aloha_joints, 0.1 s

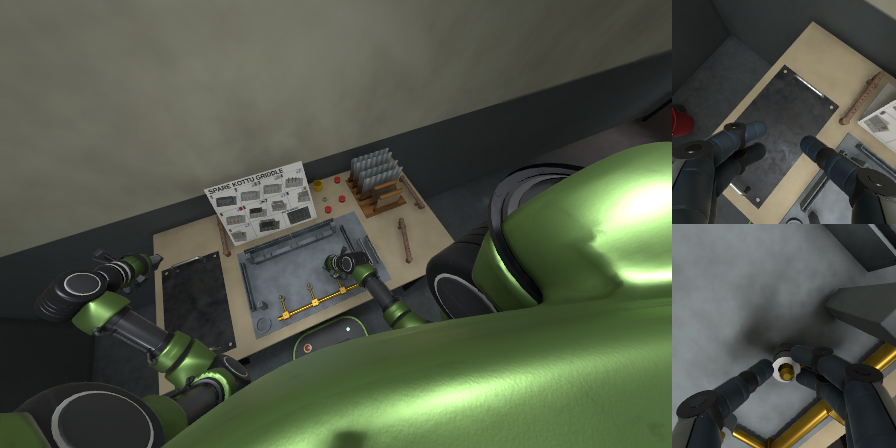R joints -9 -21 95 33 -45 127, 352 -133 42, 0 1 -100, -71 -71 -1, 16, tips 0 -18 145, 12 14 146, -12 17 146. L joints 33 1 126 36 -99 97, 482 414 356, 32 30 -90, 57 -82 -7, 30, tips 0 24 146, 12 -23 147, -12 -23 147. Torso joints 816. Base. Camera 92 -25 1003, 44 -19 -88, -39 -92 0
[0.568, 0.023, 2.202, 0.629, -1.730, 1.700, 0.24, 0.000, 0.024, 0.146, 0.012, -0.023, 0.147, -0.012, -0.023, 0.147, -0.162, -0.361, 1.659, 0.571, -0.777, 2.214, 0.13, 0.000, -0.018, 0.145, 0.012, 0.014, 0.146, -0.012, 0.017, 0.146, 0.816, 0.000, 0.000, 0.000]

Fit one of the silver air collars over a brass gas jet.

[0.567, 0.023, 2.202, 0.629, -1.730, 1.700, 0.24, 0.000, 0.024, 0.145, 0.012, -0.023, 0.146, -0.012, -0.023, 0.146, -0.162, -0.361, 1.658, 0.572, -0.776, 2.213, 0.16, 0.000, -0.020, 0.145, 0.012, 0.017, 0.146, -0.012, 0.020, 0.146, 0.816, 0.000, 0.000, 0.000]
